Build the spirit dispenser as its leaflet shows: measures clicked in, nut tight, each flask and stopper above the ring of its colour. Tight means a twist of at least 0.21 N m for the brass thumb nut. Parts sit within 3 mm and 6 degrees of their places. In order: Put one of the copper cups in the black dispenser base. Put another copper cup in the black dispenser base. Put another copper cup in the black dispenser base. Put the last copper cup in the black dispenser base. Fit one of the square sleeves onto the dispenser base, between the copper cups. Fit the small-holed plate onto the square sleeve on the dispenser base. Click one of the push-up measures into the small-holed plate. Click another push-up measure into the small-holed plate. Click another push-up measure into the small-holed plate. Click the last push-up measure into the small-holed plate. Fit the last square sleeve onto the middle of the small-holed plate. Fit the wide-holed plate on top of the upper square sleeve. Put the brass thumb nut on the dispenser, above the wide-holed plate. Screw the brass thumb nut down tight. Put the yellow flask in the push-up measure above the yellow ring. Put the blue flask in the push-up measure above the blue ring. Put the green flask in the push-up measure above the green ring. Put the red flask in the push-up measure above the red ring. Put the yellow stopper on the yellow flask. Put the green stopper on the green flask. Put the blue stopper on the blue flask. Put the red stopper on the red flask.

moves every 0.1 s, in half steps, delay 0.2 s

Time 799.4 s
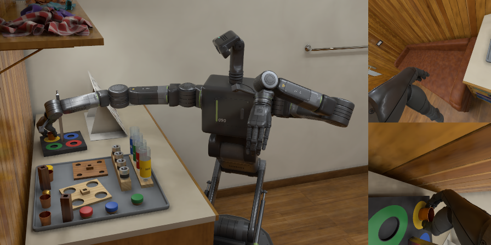C522 R336697694517587547406500534030t515523624i524567625m507568626r490543555l478542551e423646695 L560642558500600500530500596096t515512623i521394624m504394625r487393622l472396602e642622587

Rt501507499i500497500m500496499
Rt499500500i500499500m500499500
R504496501500498500500t500499500i500501500m500501500
Rt500499500i500502500m500502500
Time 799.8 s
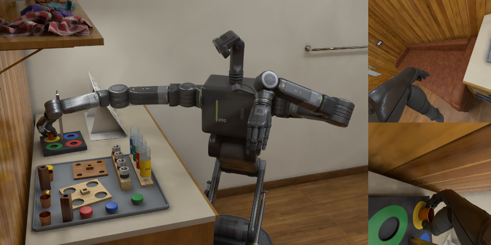C522 R336697694516587546406500534031t515522624i524568626m507568626r490543555l478542551e423646694 L560642558500600500530500596096t515512623i521394624m504394625r487393622l472396602e642622587

Rt500498500i500502500m500502500
R504494501t500497500i500503500m500503500
Rt500492500i500508500m500509500r500498504l500499503
Rt501493500i500510500m500510499
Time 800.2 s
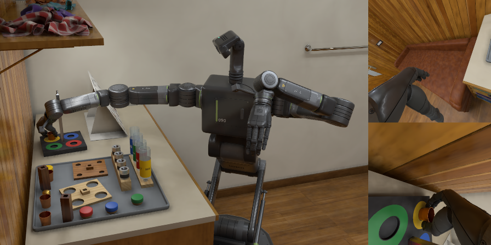C522 R336697693516587547406500533036t514520625i524571626m507571626r490543555l478542551e423646695 L560642558500600500530500596096t515512623i521394624m504394625r487393622l472396602e642622587

R502496502r500498507l501498506
Rr500500504l500499504
Rr500500504l500500503
R504482499l500500502
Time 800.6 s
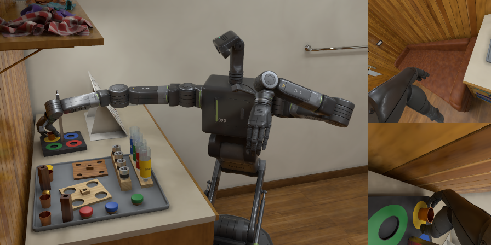C522 R336697693516587547406500533052t515513625i524580626m507581625r490541561l478540556e423645695 L560642558500600500530500596096t515512623i521394624m504394625r487393622l472396602e642622587

R505458495r500500502
R515444474498498500500r500500502
R530448440498496502500l501500501
R541458410498490502500r500499501
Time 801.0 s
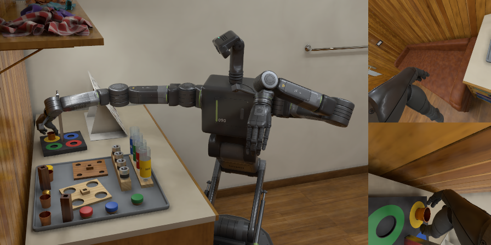C522 R336692693516587547406500533053t515513625i524580626m507581625r490541564l478540558e423644696 L560642558500600500530500596096t515512623i521394624m504394625r487393622l472396602e642622587

R544466398496484501500
R546472397494478501500e500486502
R548474397492474500500
R550474399490470500500
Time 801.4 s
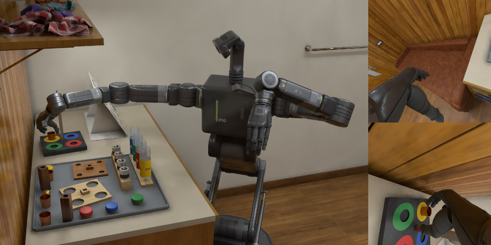C522 R343684675511588545403499525053t515513625i524580626m507581625r490540566l479540559e423642697 L560642558500600500530500596096t515512623i521394624m504394625r487393622l472396602e642622587

R550476399488466500500
R547478401486462499500
R546480405486462499500
R545480411486462499500
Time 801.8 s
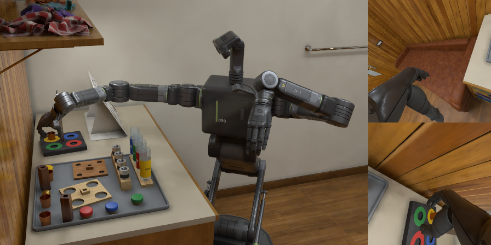C522 R353680651500592539400500499053t515513625i524580626m507581625r490540566l479540559e423640697 L560642558500600500530500596096t515512623i521394624m504394625r487393622l472396602e642623587

R545482413488462498500
R547482415488462498500
R550482418487462495500
R554478421487462495500
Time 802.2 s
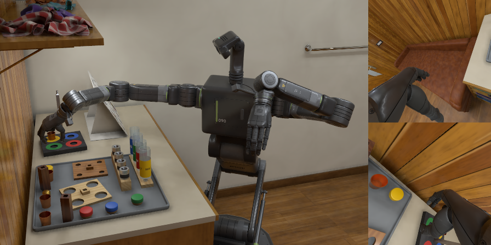C522 R360677635492595532403500477053t515513625i524580626m507581625r490540566l479540559e423640697 L560642558500600500530500596096t515512623i521394624m504394625r487393622l472396602e642623587

R558474421487462493500
R556470419489464494500
R552470416489464494500e500486467
R543474423491470494500
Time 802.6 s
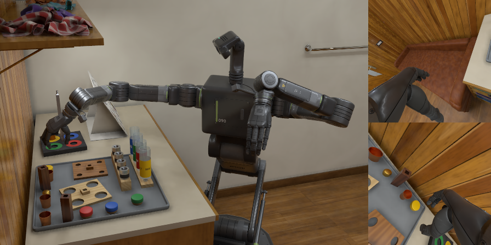C522 R371673618488597521412500452053t515513625i524580626m507581625r490540566l479540559e423640694 L560642558500600500530500596096t515512623i521394624m504394625r487393622l472396602e642623587

R531480443493478497500
R519488465496488497500
hold
hold
